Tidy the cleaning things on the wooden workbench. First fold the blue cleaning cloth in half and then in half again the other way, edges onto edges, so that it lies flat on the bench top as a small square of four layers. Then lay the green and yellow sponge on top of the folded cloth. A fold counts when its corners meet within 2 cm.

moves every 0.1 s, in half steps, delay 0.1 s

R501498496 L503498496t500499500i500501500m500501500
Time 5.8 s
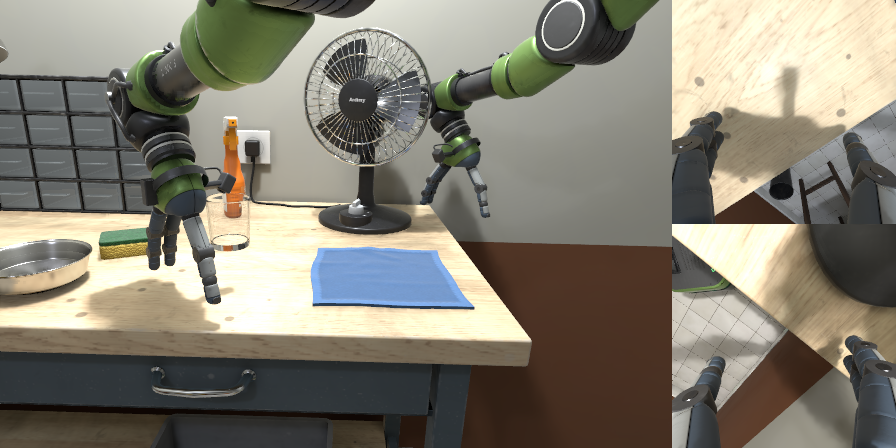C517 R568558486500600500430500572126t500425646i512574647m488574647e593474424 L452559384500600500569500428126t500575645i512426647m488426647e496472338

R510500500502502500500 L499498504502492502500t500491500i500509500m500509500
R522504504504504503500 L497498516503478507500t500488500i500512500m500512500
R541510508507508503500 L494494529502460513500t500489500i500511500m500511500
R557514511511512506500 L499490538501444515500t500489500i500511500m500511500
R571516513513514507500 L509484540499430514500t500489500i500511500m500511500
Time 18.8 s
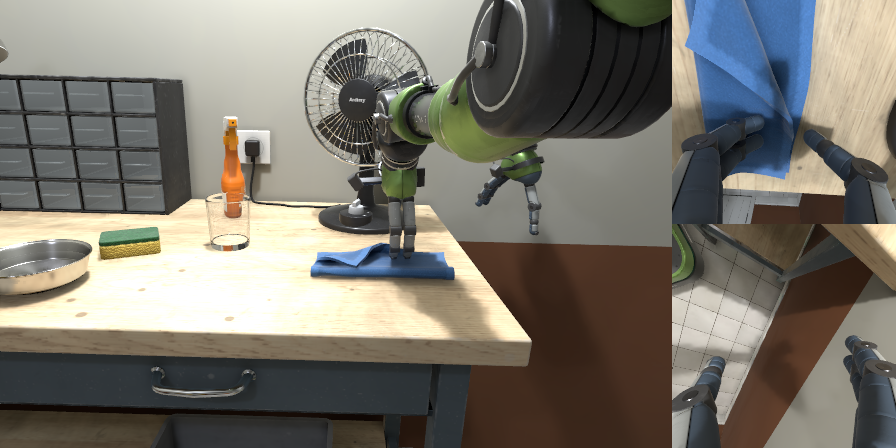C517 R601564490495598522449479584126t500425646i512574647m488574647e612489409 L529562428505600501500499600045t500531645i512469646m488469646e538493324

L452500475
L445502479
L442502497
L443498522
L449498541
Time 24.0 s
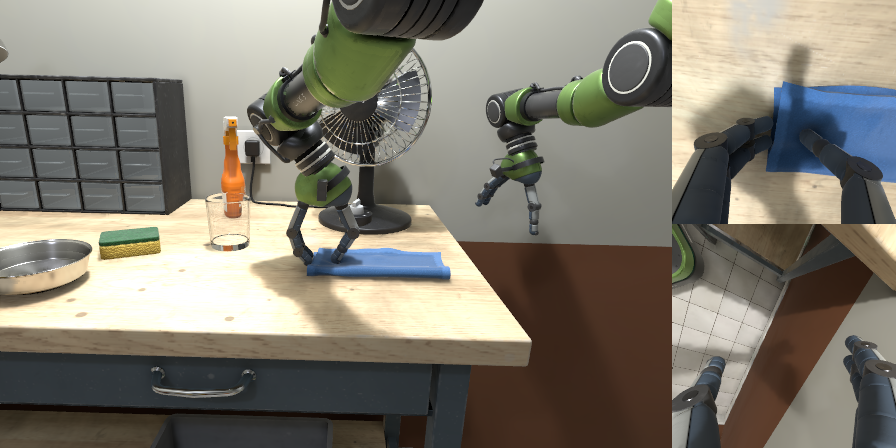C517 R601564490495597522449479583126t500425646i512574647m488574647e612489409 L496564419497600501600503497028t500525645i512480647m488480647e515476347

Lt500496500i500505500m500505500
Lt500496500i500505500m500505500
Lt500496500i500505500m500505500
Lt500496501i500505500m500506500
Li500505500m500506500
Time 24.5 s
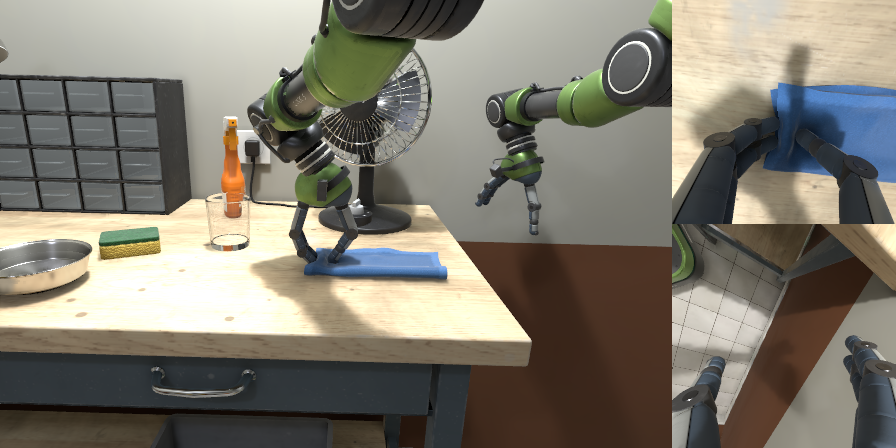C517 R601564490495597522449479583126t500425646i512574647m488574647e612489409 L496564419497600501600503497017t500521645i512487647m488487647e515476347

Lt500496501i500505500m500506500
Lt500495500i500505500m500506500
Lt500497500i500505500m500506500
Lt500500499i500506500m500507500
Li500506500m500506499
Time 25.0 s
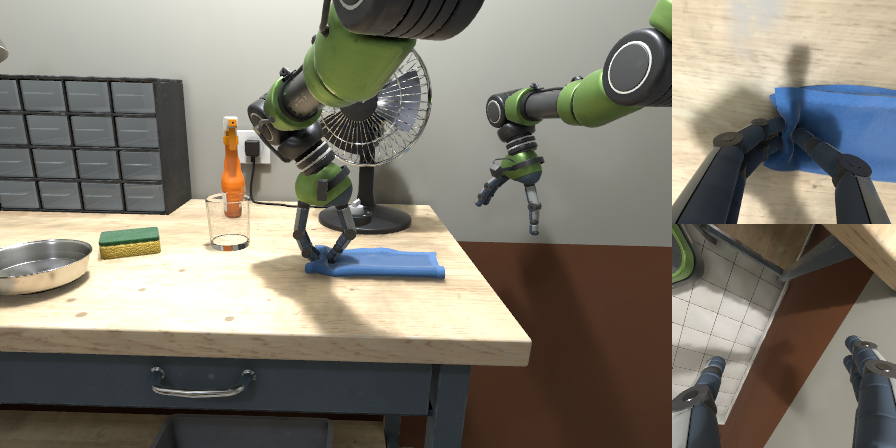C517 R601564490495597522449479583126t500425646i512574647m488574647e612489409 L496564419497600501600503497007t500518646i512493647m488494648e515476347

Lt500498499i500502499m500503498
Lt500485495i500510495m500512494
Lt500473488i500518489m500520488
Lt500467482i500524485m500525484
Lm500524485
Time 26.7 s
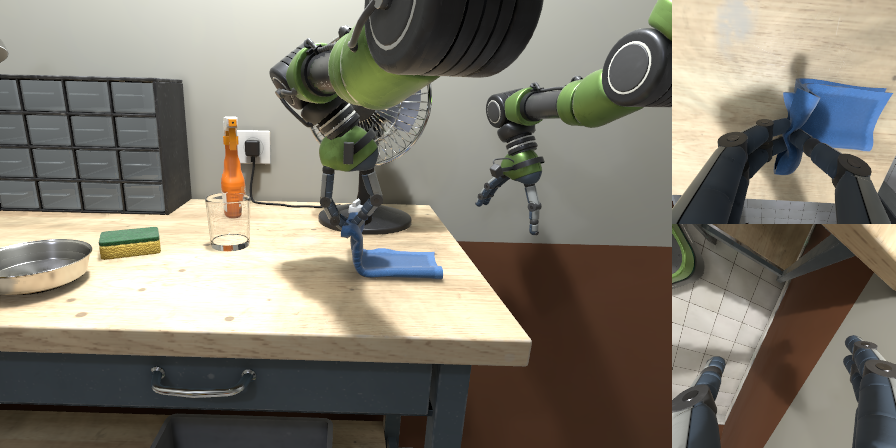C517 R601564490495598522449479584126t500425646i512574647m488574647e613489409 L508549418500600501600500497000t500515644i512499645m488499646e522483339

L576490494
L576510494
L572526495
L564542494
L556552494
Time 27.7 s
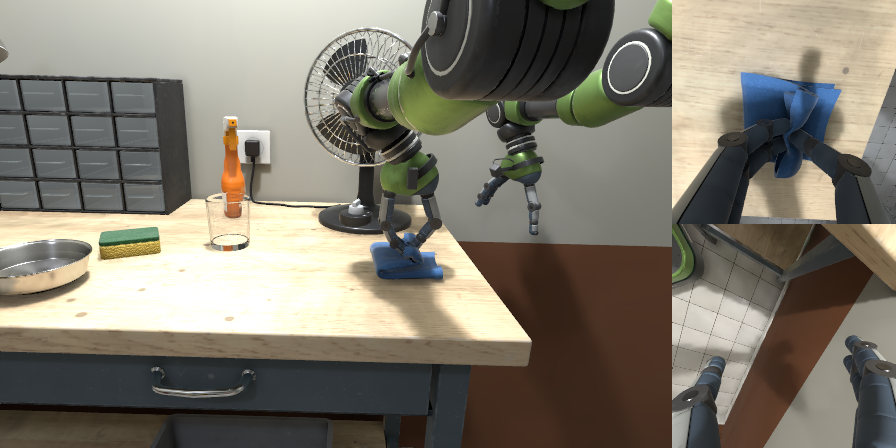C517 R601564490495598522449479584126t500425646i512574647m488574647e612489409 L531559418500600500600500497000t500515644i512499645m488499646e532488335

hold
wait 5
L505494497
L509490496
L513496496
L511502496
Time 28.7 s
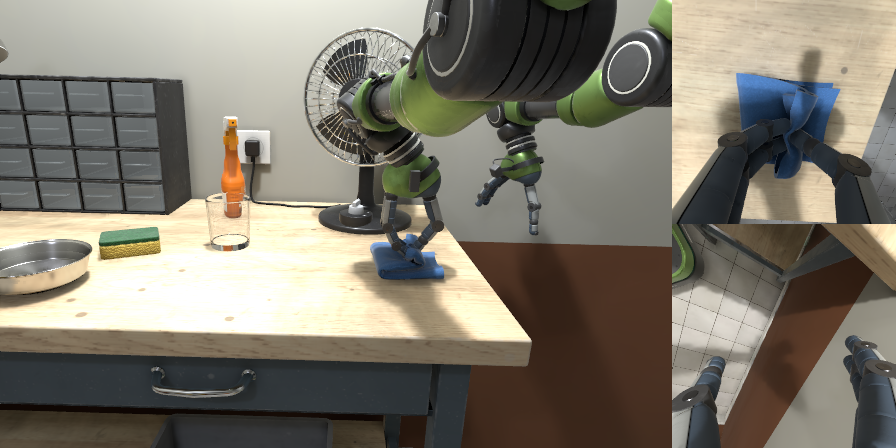C517 R601564490495598522449479584126t500425646i512574647m488574647e612489409 L531560418500600500600500497000t500515644i512499645m488499646e532488335

L509506498
hold
hold
hold
hold
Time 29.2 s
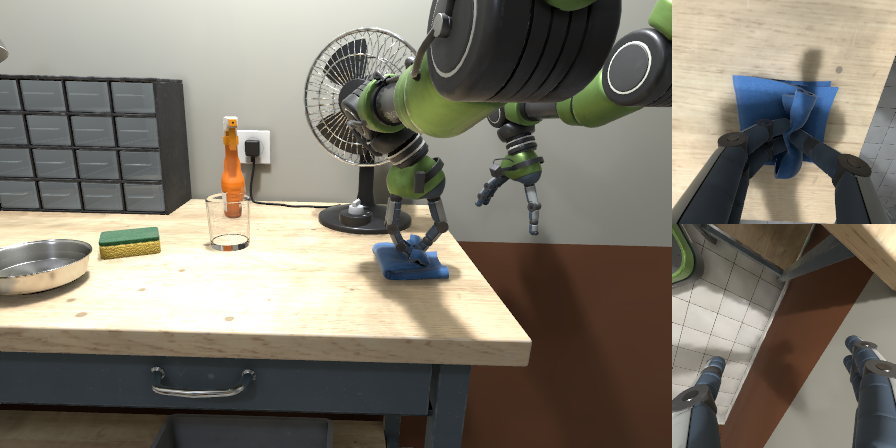C517 R601564490495598522449479584126t500425646i512574647m488574647e612489409 L533560418500600500600500497000t500515644i512499645m488499646e533488335

L501488496
L501476496
L500470498
L502472498
L506486499
L510502500
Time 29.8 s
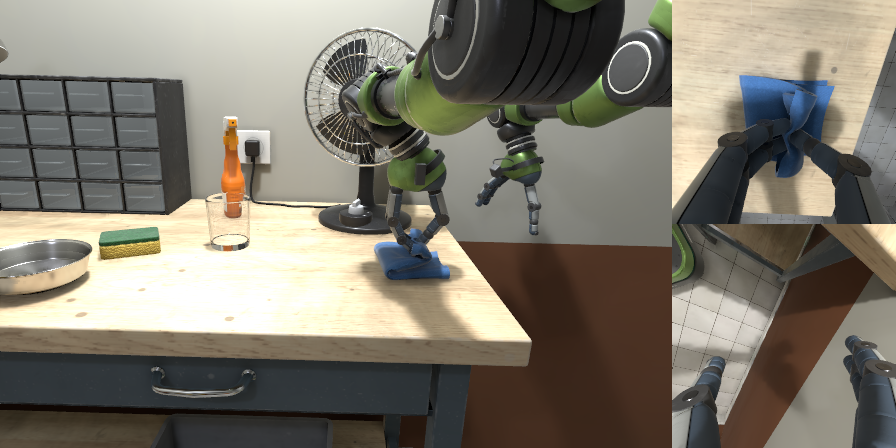C517 R601564490495598522449479584126t500425646i512574647m488574647e612489409 L533557418500600500600500497000t500515644i512499645m488499646e533488334

L512518500
L511526498
L507522497
hold
hold
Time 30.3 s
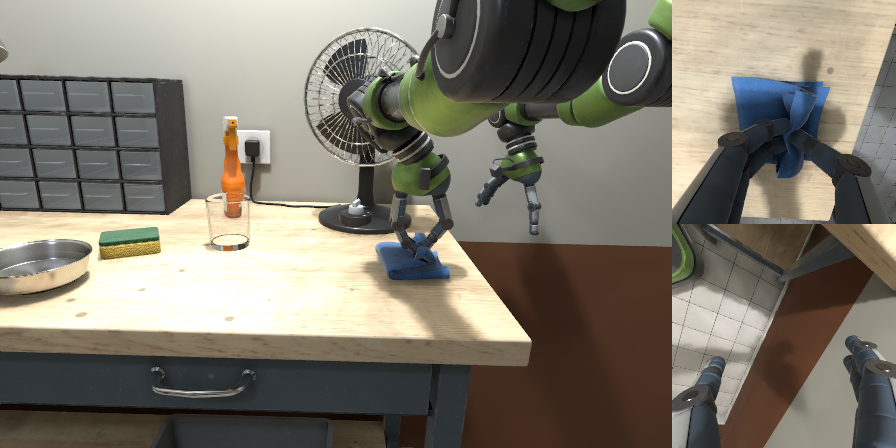C517 R601564490495598522449479584126t500425646i512574647m488574647e612489409 L535560418500600500600500497000t500515644i512499645m488499646e534488335

hold
hold
L507500497t500475486i500517490m500519488
L515500497t500491495i500499498m500500497
L523498496t500511501i500477502m500477501
L527496495t500518502i500471502m500470501
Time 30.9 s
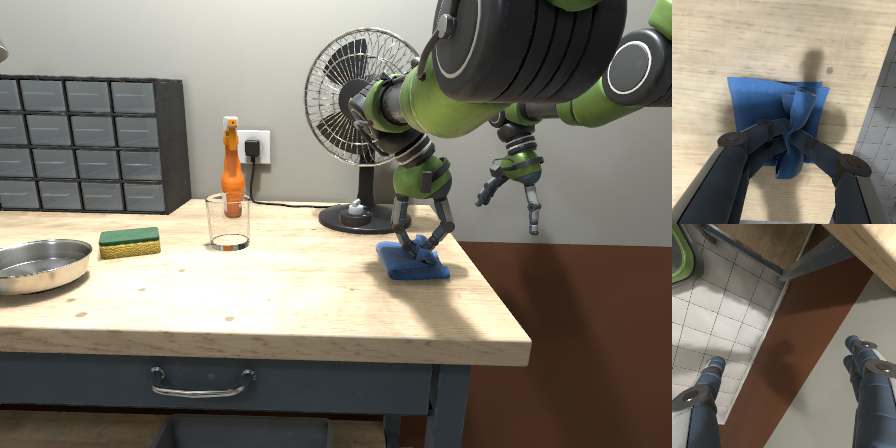C517 R601564490495598522449479584126t500425646i512574647m488574647e612489409 L536560418500600500600500497000t500515644i512498645m488498646e534488335

L529490495t500522502i500470501m500469500
L529482497t500512501i500484500m500483500
L525468497t500504500i500494500m500494500
L521458496
L517446497i500501500
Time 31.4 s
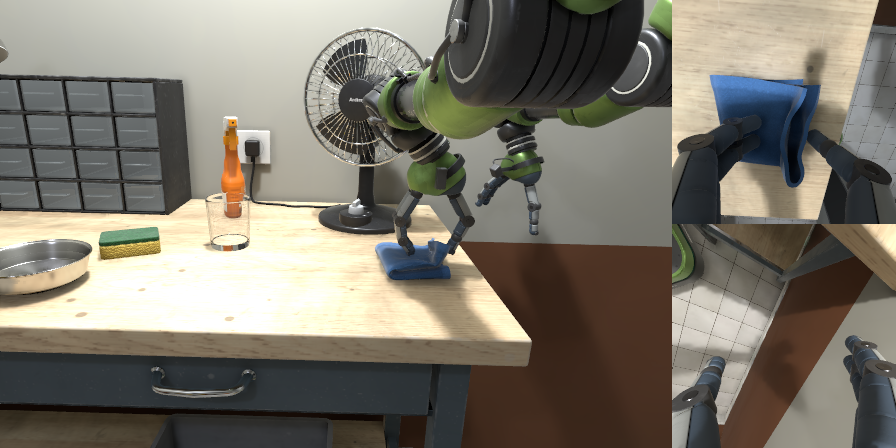C517 R601564490495598522449479584126t500425646i512574647m488574647e612489409 L541558418500600500600500497050t500534645i512467646m488467646e536489333

L511442496m500501500
L507454497
L503472496
hold
hold
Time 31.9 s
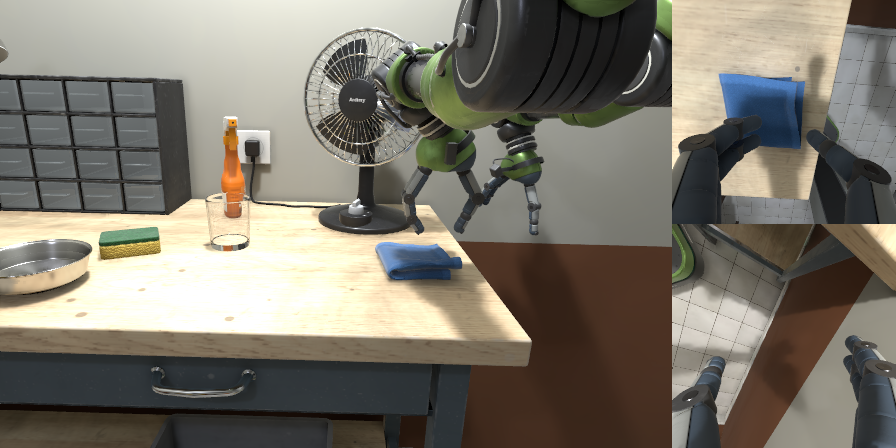C517 R601564490495598522449479584126t500425646i512574647m488574647e612489409 L544549418500600500600500497049t500534645i512468646m488467646e537490332

hold
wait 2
L507514497500496502500
L515528497501494506500
L521544496500490508500
L523550496500490508500
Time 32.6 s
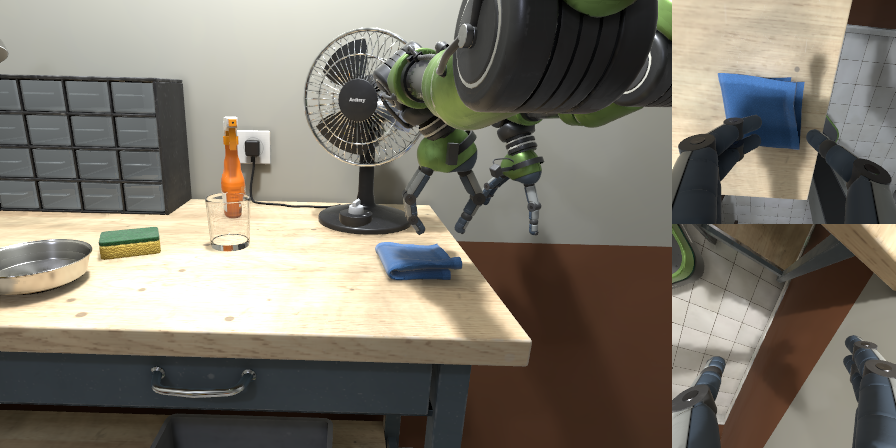C517 R601564490495598522449479584126t500425646i512574647m488574647e612489409 L544550418499600500600501498049t500534645i512468646m488468646e537490332

L517550497501492506500
L511546496
L505538497
L501530496
L498518498
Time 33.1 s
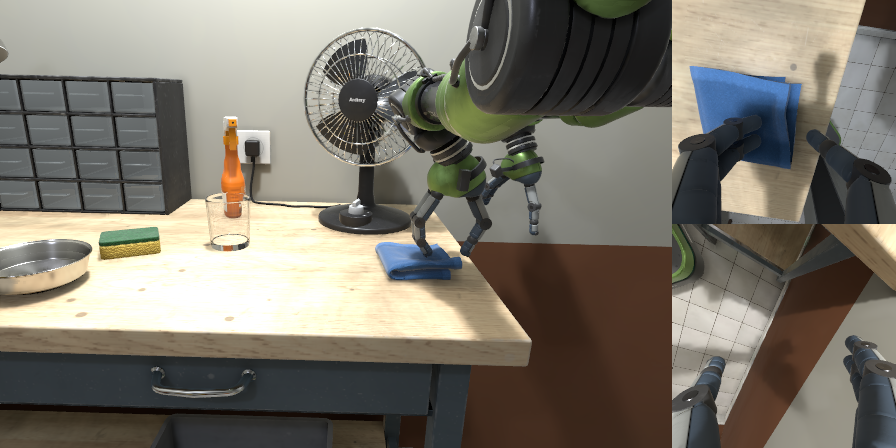C517 R601564490495598522449479584126t500425646i512574647m488574647e612489409 L548560417495600500600505503049t500534645i512468646m488468646e539490332

hold
hold
hold
Lt500496500i500504500m500504500
Lt500495500i500505500m500505500
hold
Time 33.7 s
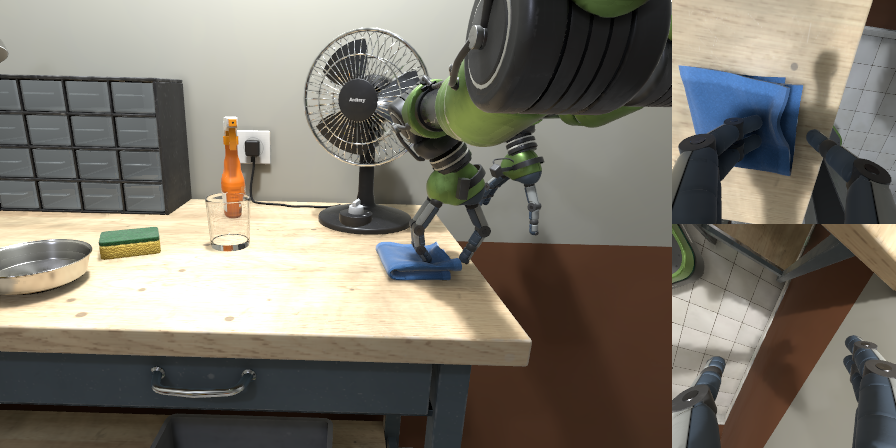C517 R601564490495598522449479584126t500425646i512574647m488574647e612489409 L547562418495600500600505503048t500533645i512468646m488468646e539490332

Lt500495500i500505500m500505500
Lt500495500i500505500m500504500
Lt500495500m500504500
Lt500495500i500505500m500504500
Lt500495500i500505500m500504500
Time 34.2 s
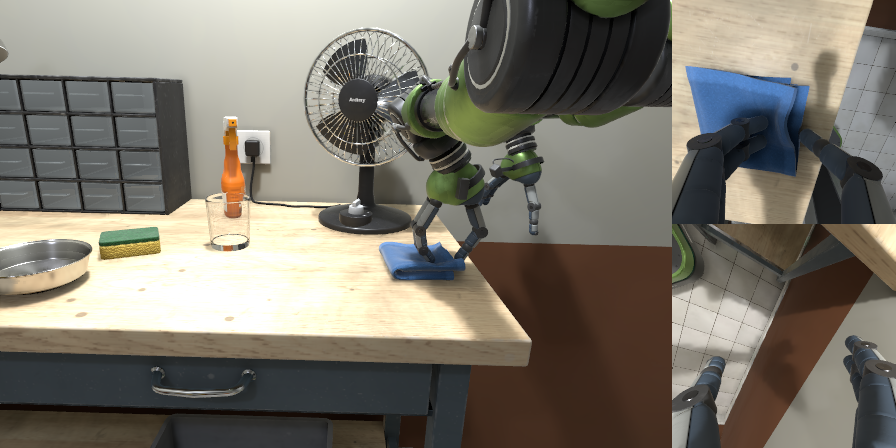C517 R601564490495598522449479584126t500425646i512574647m488574647e612489409 L547562418495600500600505503034t500525645i512475646m488474646e539490332

Lt500495500m500504500
Lt500495500i500505500m500504500
Lt500495500i500505500m500504500
Lt500495500i500505500m500504500
Lt500495500i500505500m500504500
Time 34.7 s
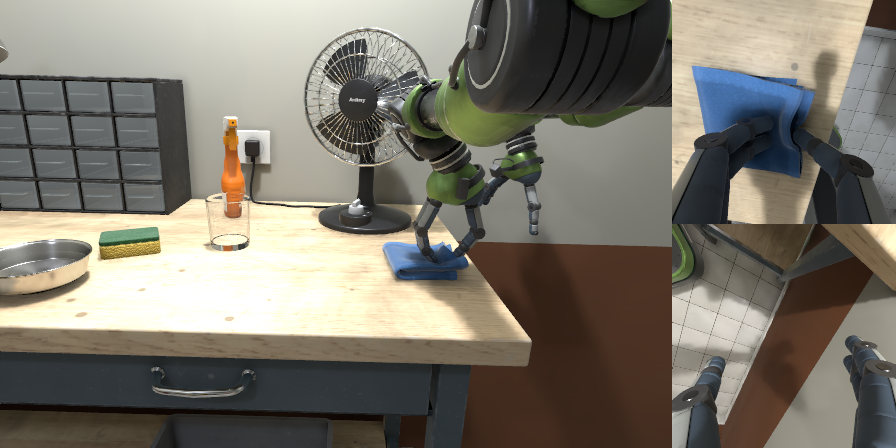C517 R601564490495598522449479584126t500425646i512574647m488574647e612489409 L547562418495600500600505503021t500518645i512480647m488479646e539490332

Lt500495500i500505500m500504500
Lt500495500i500505500m500504500
Lt500495500i500506500m500505500
Lt500495500i500506500m500505500
Lt500495500i500506499m500505500
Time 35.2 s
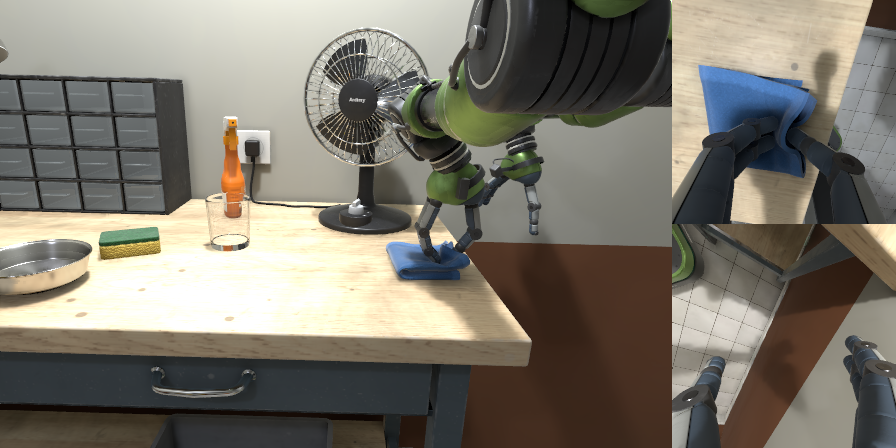C517 R601564490495598522449479584126t500425646i512574647m488574647e612489409 L547562418495600500600505503010t500512646i512486647m488484647e539490332

Lt500494500i500507499m500505500
Lt500494499i500507499m500506499
Lt500493499i500507499m500506499
Lt500497499i500508499m500507499
Lt500498499i500503499
Li500503498m500507499
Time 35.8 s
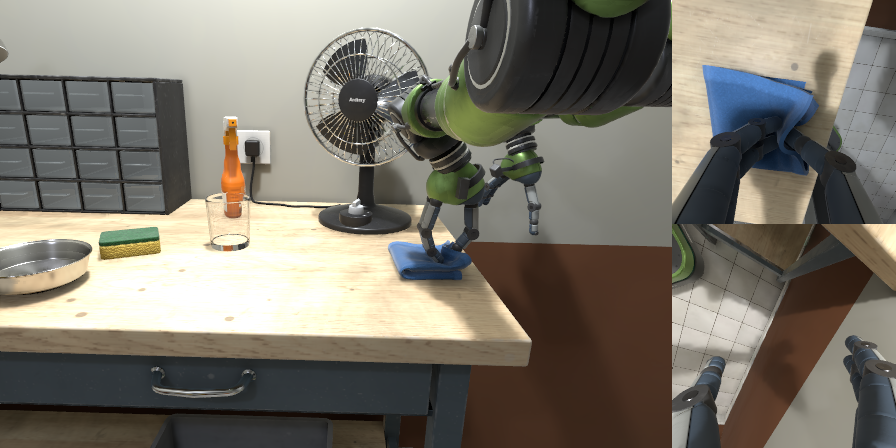C517 R601564490495598522449479584126t500425646i512574647m488574647e612489409 L547562418495600500600505503002t500508647i512490649m488489648e539490332

Lm500507499
Lm500508499
Lt500490496i500508497m500507497
Lt500478488i500518492m500516491
Lt500468479i500526486m500525485
Lt500467477i500528485m500527484
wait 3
L501494496
L500488498
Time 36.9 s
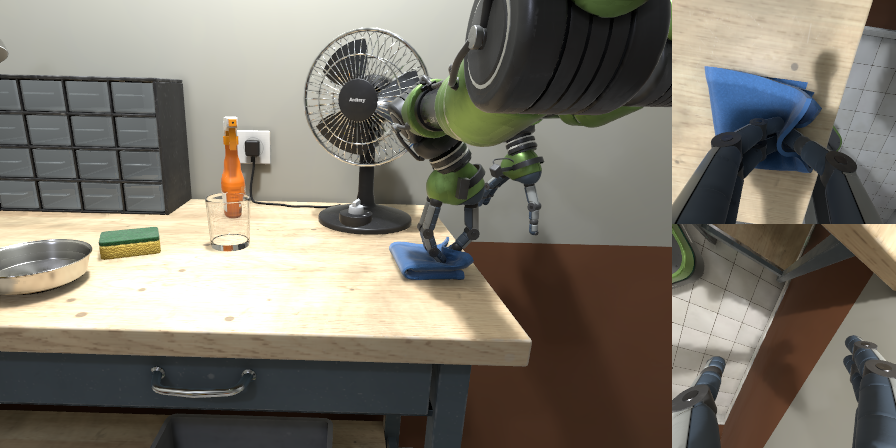C517 R601564490495598522449479584126t500425646i512574647m488574647e612489409 L547562418495600500600505503000t500506645i512492647m488492647e539490332

L500484498
L500482498
L501486496
hold
hold
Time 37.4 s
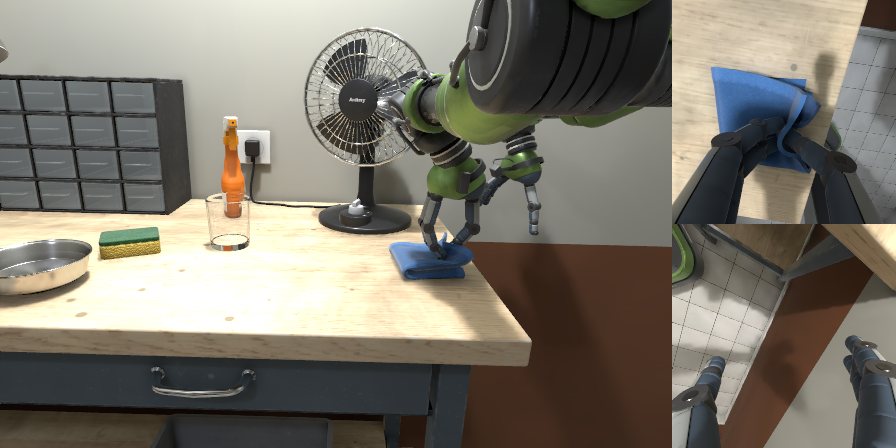C517 R601564490495598522449479584126t500425646i512574647m488574647e612489409 L547560418495600500600505503000t500506645i512492647m488492647e539490332

hold
hold
L493480497
L484462497
L472444497
L464436495
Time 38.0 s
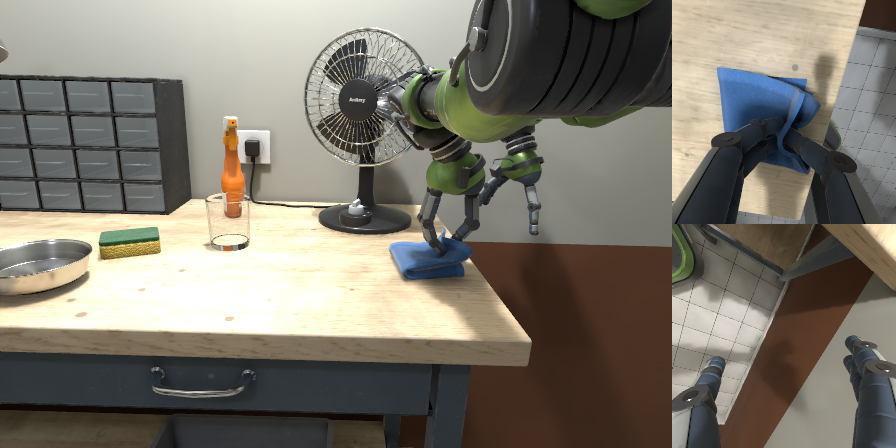C517 R601564490495598522449479584126t500425646i512574647m488574647e612489409 L547557418495600500600505503000t500506645i512492647m488492647e539490331

L456438496
L452444495
L448454496
L450464497
L464476497
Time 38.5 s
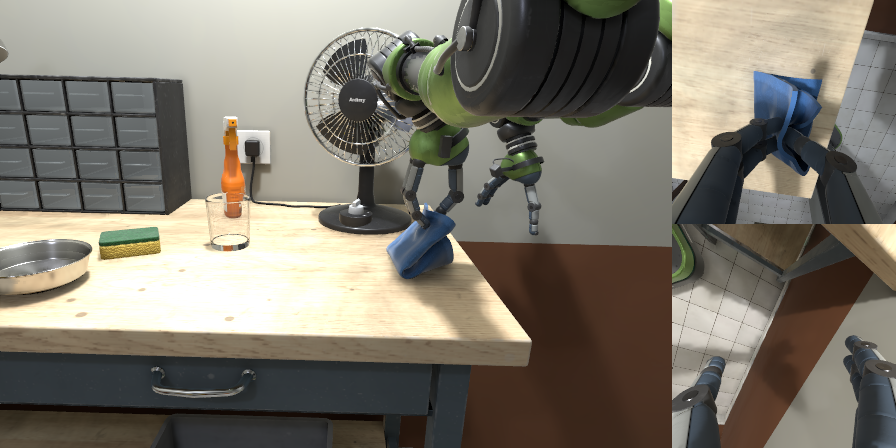C517 R601564490495598522449479584126t500425646i512574647m488574647e612489409 L538546417495600500600505503000t500506645i512492647m488492647e536490331

L480486496
hold
hold
hold
hold
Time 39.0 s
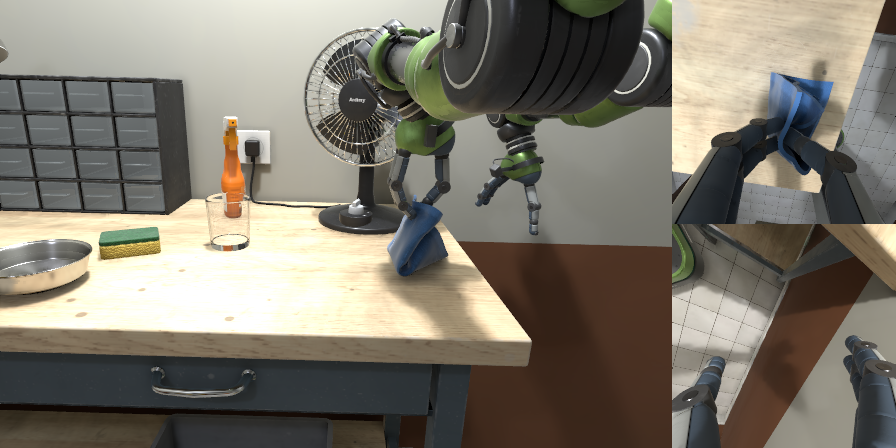C517 R601564490495598522449479584126t500425646i512574647m488574647e612489409 L534543417495600500600505503000t500506645i512492647m488492647e535490331

L513508498
L527522499
L543542498
L553558498
L549564497
L541562498
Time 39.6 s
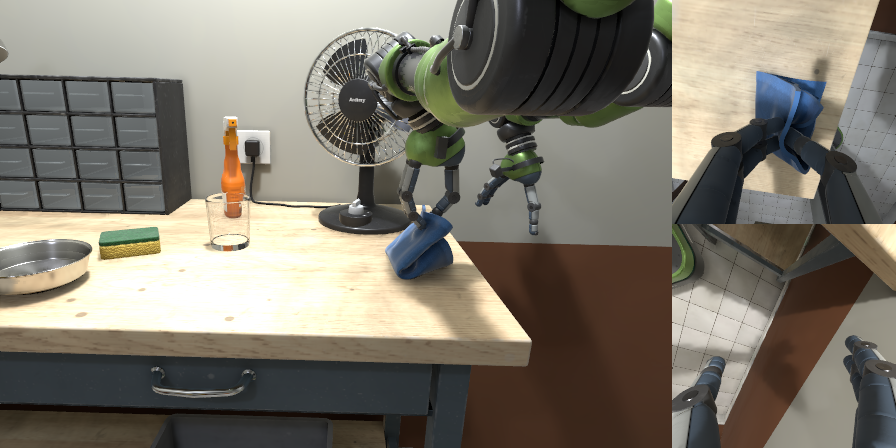C517 R601564490495598522449479584126t500425646i512574647m488574647e612489409 L539548417495600500600505503000t500506645i512492647m488492647e536490331

L529556497
L521548496
L513532496
hold
hold
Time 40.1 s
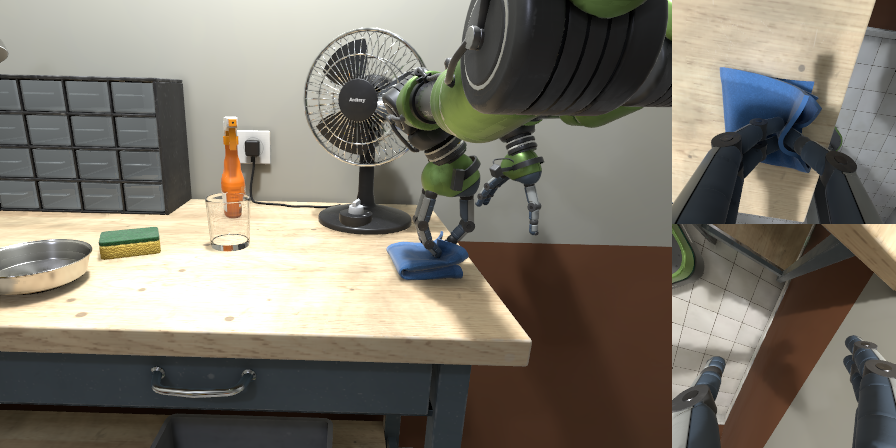C517 R601564490495598522449479584126t500425646i512574647m488574647e612489409 L545560417495600500600505503000t500506645i512492647m488492647e538490332

hold
hold
L507498497t500473482i500522488m500522488
L515498499t500495494i500502496m500502496
L523498498t500523500i500479500m500478500
L527496499t500530500i500473500m500470500
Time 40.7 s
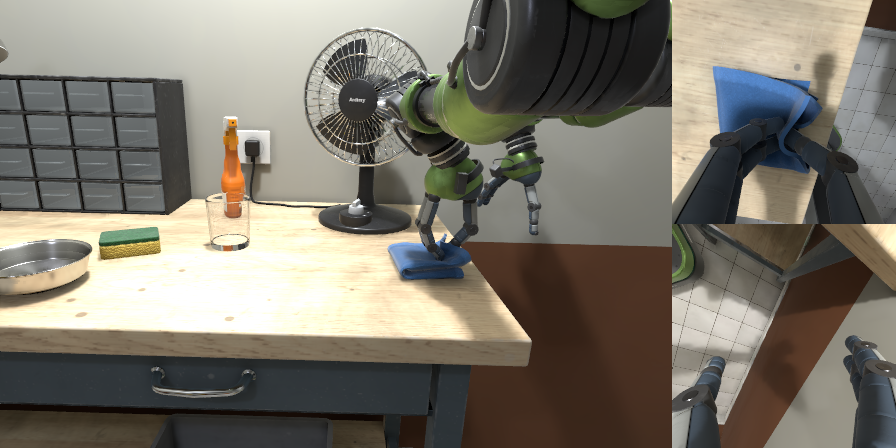C517 R601564490495598522449479584126t500425646i512574647m488574647e612489409 L547560418495600500600505503000t500507644i512491646m488492646e539490332

L527490497t500536501i500469501m500468501
L527482497t500519500i500483500m500483500
L525470497t500507500i500493500m500494500
L523458498
L517446497
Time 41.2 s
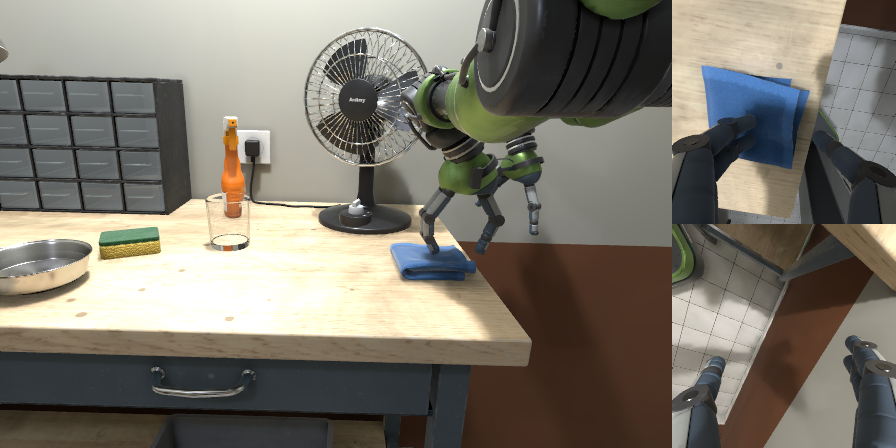C517 R601564490495598522449479584126t500425646i512574647m488574647e612489409 L552557418495600500600505503062t500540645i512462647m488461647e540490331

L511440498t500499500
L505454497
L503472496
hold
hold
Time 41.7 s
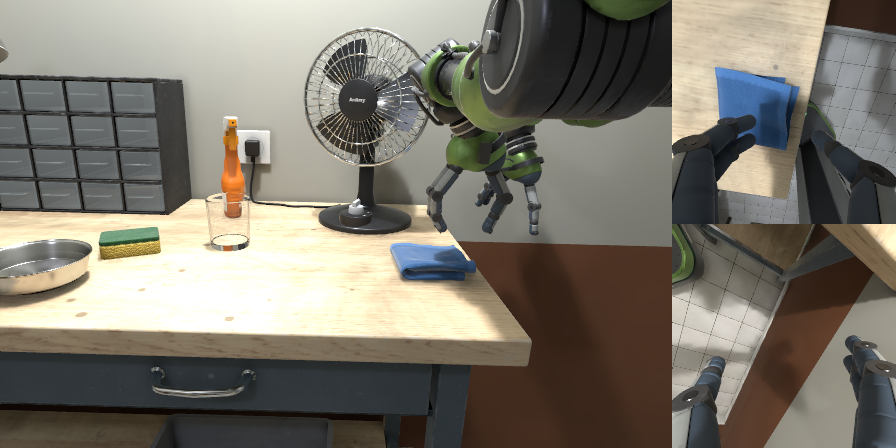C517 R601564490495598522449479584126t500425646i512574647m488574647e612489409 L554549418495600500600505503061t500539645i512462647m488461647e541491330

hold
hold
L501508496500502508500t500492500i500508500m500508500
L501520492501504516500t500488500i500512500m500512500
L504532491499506526500t500488500i500512500m500512500
L504540489500508533500t500489500i500512500m500512500
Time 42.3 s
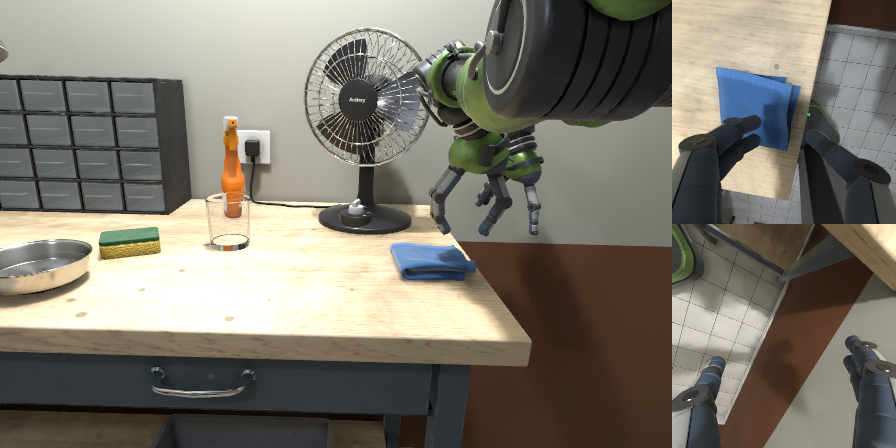C517 R601564490495598522449479584126t500425646i512574647m488574647e612489409 L554550417490599500599510502045t500531645i512469647m488469647e542491330

L504544491500508533500t500492498i500507498m500507498
L503544493500508531500t500498500i500503500m500503500
L503542494500504522500t500494499i500505499m500505499
L501536494502502513500t500485495i500512497m500513497
L501528494t500498500i500502500m500502500
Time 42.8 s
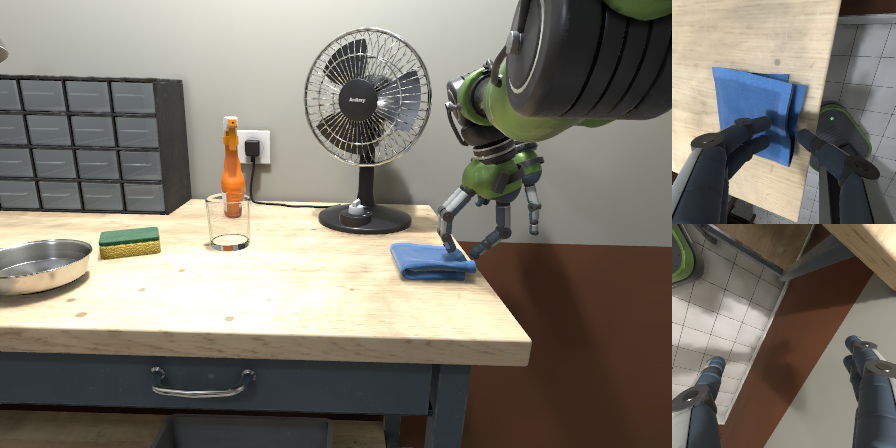C517 R601564490495598522449479584126t500425646i512574647m488574647e612489409 L554559416471596500596529497025t500521645i512479646m488479646e546490331

L499522496t500504502i500498501m500498501
L501514496
L500510498
L500506498
hold
